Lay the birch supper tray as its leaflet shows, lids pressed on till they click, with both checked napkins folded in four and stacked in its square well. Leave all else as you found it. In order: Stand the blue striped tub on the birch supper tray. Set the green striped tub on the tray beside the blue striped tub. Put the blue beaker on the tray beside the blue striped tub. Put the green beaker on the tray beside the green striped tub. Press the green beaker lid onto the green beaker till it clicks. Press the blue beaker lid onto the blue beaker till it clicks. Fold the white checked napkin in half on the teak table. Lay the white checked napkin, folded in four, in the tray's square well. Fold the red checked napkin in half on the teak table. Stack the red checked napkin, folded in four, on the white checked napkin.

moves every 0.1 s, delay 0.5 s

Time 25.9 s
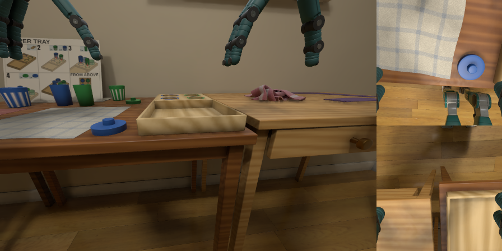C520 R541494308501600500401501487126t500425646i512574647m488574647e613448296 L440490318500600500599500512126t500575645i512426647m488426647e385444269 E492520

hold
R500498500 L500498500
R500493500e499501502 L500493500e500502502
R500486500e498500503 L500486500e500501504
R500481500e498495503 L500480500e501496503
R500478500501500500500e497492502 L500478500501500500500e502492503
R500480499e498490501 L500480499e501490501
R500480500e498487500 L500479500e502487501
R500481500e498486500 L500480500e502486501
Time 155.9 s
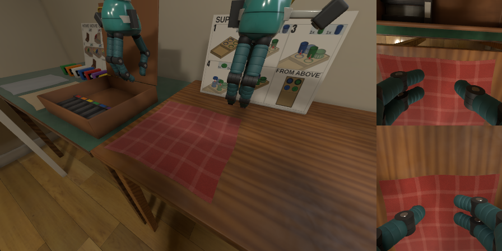C538 R532532306500600499451499413033t500475645i512525647m488525646e585473254 L468531341500600499549501587034t500526645i512475647m488475646e402461310 E530538

R500523499 L501523499t500501500e506509502
R500517500 L500517500
R499512500 L500512500
R500507500 L500507500
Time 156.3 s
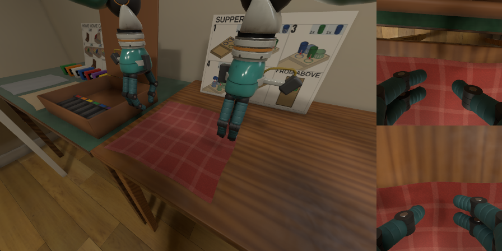C538 R531552306500600499452499412033t500474646i512524647m488524647e582484253 L472551338500600499548501588031t500524645i512477647m488476647e405471313 E530538

L500504500
Rm500501500
hold
Ri500501501
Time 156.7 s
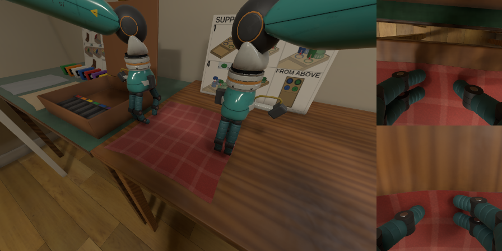C538 R531563306500600499452499412033t500474646i512524647m488524647e580489253 L473562338500600499547501588033t500525646i512476647m488476647e408476314 E530538

Rt500501500
R500503500499500500500
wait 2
Rt500504500i500497500m500496500 Lt500496500i500504500m500504500
Rt500505500i500496500 Lm500505500
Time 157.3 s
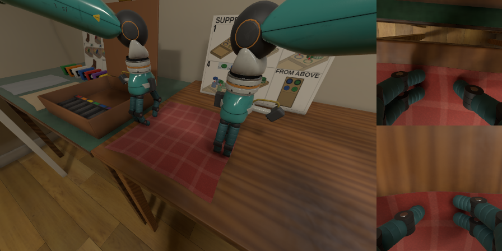C538 R531564306500600499452499412033t500474645i512524646m488524646e580490253 L473563338499600499547501588033t500525645i512476646m488475646e408477314 E530538

Ri500496500m500496500 Lt500495500i500505500
Rt500505500i500496500m500495500 L499504499t500495500i500504500m500505500
R500503499t500505500i500496500 Lt500495500i500504500m500504500
Rt500506499i500496500m500496500 Lt500495500i500504500m500504500
R500503499499500501500i500496500m500495500 Lt500495500i500504500m500504500
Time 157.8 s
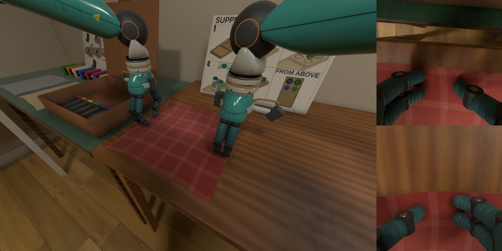C538 R531564306500600499452499412032t500474646i512524646m488524646e579490253 L473563338499600499547501588032t500525645i512476646m488476646e408477314 E530538

Rt500506499i500496500 Lt500495500i500504501m500504501
Rt500505500i500496500m500496500 Lt500494499i500504500m500504500
Ri500496500m500496500 Li500504500m500505500
Rt500504500m500496500 Lt500495500i500504500m500505500
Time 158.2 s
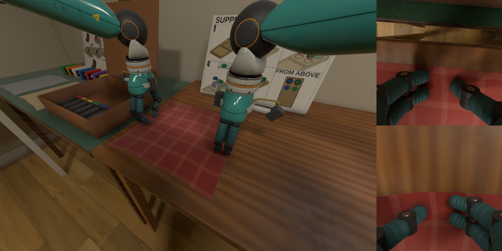C538 R531564306500600499452499412024t500477646i512519646m488519646e579490253 L473563338500600500547500588023t500521646i512481646m488481646e408477314 E530538

Rt500505500i500496500m500495500 Lt500496500i500504500
Rm500495500 Lt500496500m500504500
Rt500505500i500496500m500495500 Lt500495500i500504500m500504500
Rt500505500i500496501m500495500 Lm500504500
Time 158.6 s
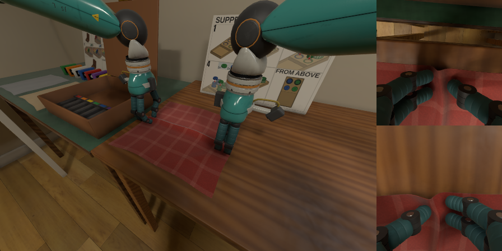C538 R531564306499600499452499412015t500482645i512515646m488514646e580490253 L473563338500600500547500588014t500517646i512486646m488486647e408476314 E530538

Rt500505500m500495500 Lt500495500i500504500m500504500
Rt500505500i500495500m500495500 Lt500495500i500504500m500504500
Rt500506500i500495500m500494500 Lt500495500i500504500m500505500
Rt500507499i500494499 Lt500494499i500505500m500505500
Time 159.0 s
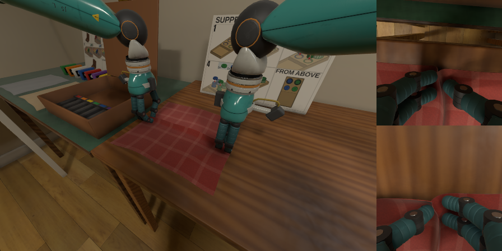C538 R531564306499600499452499412007t500486645i512511646m488509647e580490253 L473563338500600500547500588005t500513645i512490646m488491646e408476314 E530538

Rt500502499i500494500m500495499 Lt500498499i500506500
Rt500506498i500497499m500495498 Li500507499m500502499
Rt500510496i500495498m500492497 Lt500493497i500504498m500505498
Ri500496497 Lt500489496i500504497m500506497
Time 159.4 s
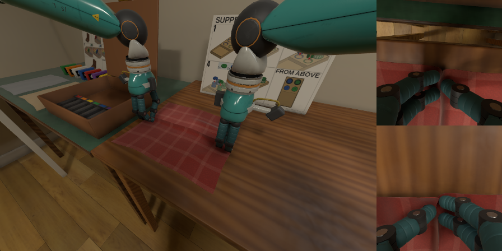C538 R531564306499600499452499412002t500488646i512508647m488506647e580490253 L473563338500600500547500588000t500510646i512493647m488494647e408476314 E530538

Rm500493497
hold
hold
R500493498 L498493498
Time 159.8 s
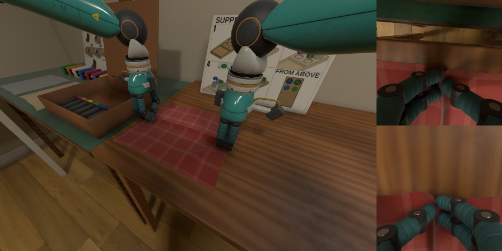C538 R531564306499600499452499412000t500488647i512504647m488504648e580490253 L473563338500600500547500588000t500512647i512496647m488496647e408476314 E530538

R501481497 L499481497
R503469495 L502469496
R505466490 L504465490
R508462483 L507462483
R511458477 L510459478
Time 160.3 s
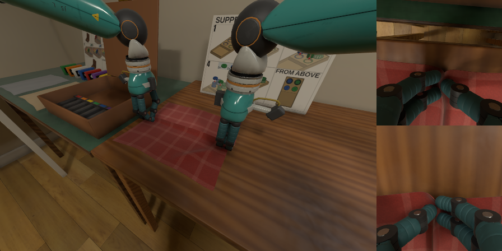C538 R531564306499600499452499412000t500488647i512504646m488504648e580490253 L473563338500600500547500588000t500510646i512494647m488496647e408476314 E530538

R513461470e528477487 L513461471
R515467465 L516465465
R518474460 L518474460
R520482455 L520482456
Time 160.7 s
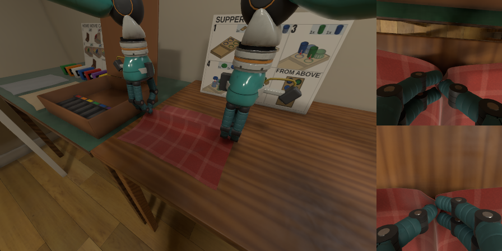C538 R532552304499600499452499412000t500489647i512504646m488504648e584484252 L474551335500600499547501588000t500508646i512495646m488496647e406471313 E530538

R521488454 L520487455e520500510
R520490457 L519489457e523500511
R516492465 L515492465
R511494475 L510494475
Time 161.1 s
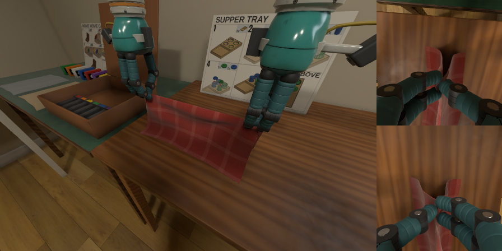C538 R537535291499600500452499412000t500489647i512504646m488504648e597475246 L479534323500600500547500588000t500508646i512495646m488496647e406464313 E530538

R505497487 L505497487
hold
hold
hold
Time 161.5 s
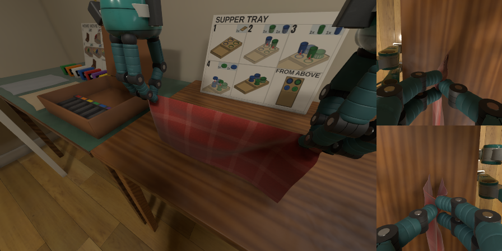C538 R546528272499600500452499412000t500489647i512503646m488504648e610472234 L487527304500600500548500588000t500508646i512495646m488496647e414463317 E530538

hold
hold
R502501502 L501501502
R507504511 L506504511
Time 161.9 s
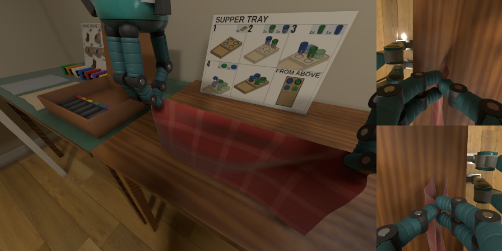C538 R548526265499600499452499412000t500489647i512503646m488504648e614470229 L490525297500600500547501588000t500508646i512495646m488496647e419464319 E530538

R512508522 L512509522
R516513531 L516514531
R519517535 L518517535
R519520535 L519520535
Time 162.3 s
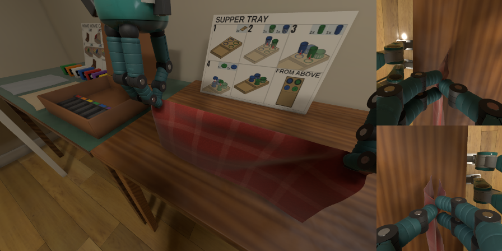C538 R548526265499600499452498412000t500489647i512503646m488504648e614470229 L490525297500600499548501588000t500508646i512495646m488496647e419464319 E530538

R518522535 L518522535
R518524534 L517524534
R518526533 L517526533
R517528531 L516528531
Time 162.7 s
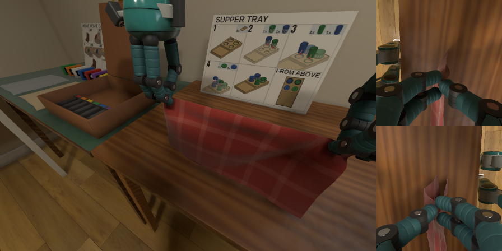C538 R552529271499600498452498412000t500489647i512503646m488504648e613472230 L494528304499600499548501588000t500508646i512495646m488496647e422467320 E530538

R516529530 L516530530
R516530530 L515530530
R516530530 L515530529
R515527528501500499500e482509514 L514526527
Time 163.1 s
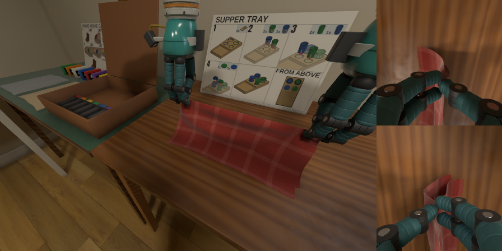C538 R561539288499600498452497412000t500489647i512503646m488504648e610477233 L503538321499600498548502588000t500508646i512495646m488496647e429473322 E530538

R513522525 L513522525
R511516521 L511516522
R509513517 L509512518t500493497
R506507510t500505497i500501499m500498497 L505507510t500497498i500500499m500501498
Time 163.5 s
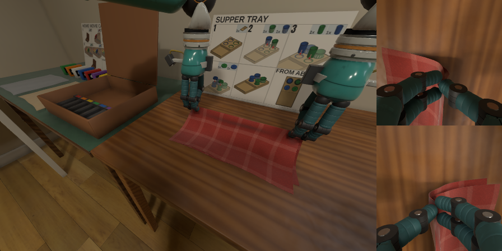C538 R569551302498600498452497412000t500489647i512503646m488504648e604483238 L510551334499600498547502588000t500508646i512495646m488496647e438480322 E530538

Rt500497498i500509500m500508498 Lt500506499i500492500m500492499
Rt500491499i500515501m500514499 Lt500511500i500486501m500486500
Rt500489500i500514501m500514500 Lt500512500i500486501m500486500
Rt500492500 Li500491500
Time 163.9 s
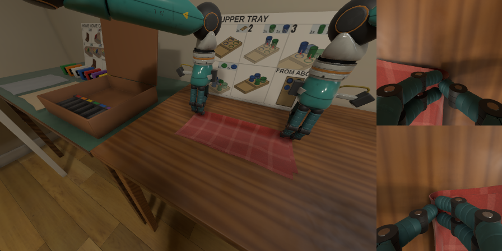C538 R574561312499600498452497412000t500489647i512503646m488504648e596486244 L516560345499600498547502588000t500508646i512495646m488496647e448486321 E530538

Rt500497500m500504500 Lt500503500m500496500
Li500499500m500498500
R500500502 L501500502
R504500509 L505500509
